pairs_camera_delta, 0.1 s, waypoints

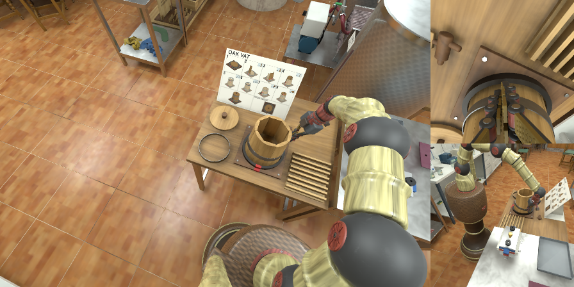R 371 -24 1002, -39 46 80, 16 89 -43, 0. Base. Camera 1760, 0 -44 -90

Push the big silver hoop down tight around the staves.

position x=-3 y=+8 z=+12 rotation rx=-0.5 ry=+0.4 rz=-0.1 | base forward=+1 left=+0 turn_left=+0.0
